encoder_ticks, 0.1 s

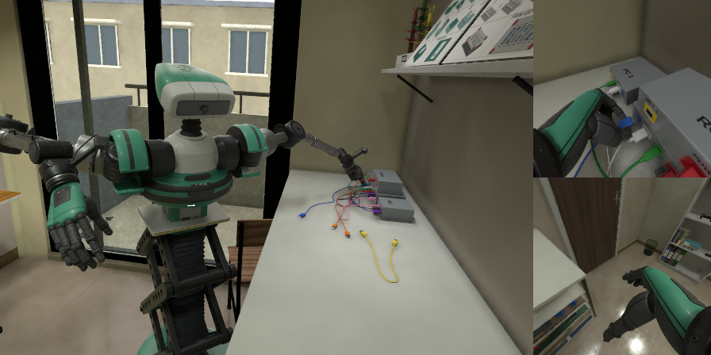R joints 63 117 -43 131 103 -47 53, 416 -336 215, 15 44 -88, 94 -34 -1, 96, tips 15 -12 123, 21 106 124, 4 106 125, -13 107 122, -28 104 102. L joints 77 118 -119 46 -70 21 -104, -27 955 38, 42 34 -84, 64 -76 1, 6, tips 16 -32 124, 16 -61 126, 7 -45 63, -10 -43 56, -22 -42 51. Torso joints 236. Base. Camera 1129 -430 568, -79 54 -29, 55 84 5
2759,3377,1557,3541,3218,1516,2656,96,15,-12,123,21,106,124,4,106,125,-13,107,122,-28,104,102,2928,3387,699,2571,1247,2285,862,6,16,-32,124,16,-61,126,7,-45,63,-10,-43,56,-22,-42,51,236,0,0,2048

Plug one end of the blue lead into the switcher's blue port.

2759,3377,1557,3541,3218,1516,2656,96,15,-12,123,21,106,124,4,106,125,-13,107,122,-28,104,102,2894,3368,724,2586,1237,2279,885,0,17,-39,122,17,-53,123,7,-45,63,-10,-43,56,-21,-42,52,236,0,0,2066
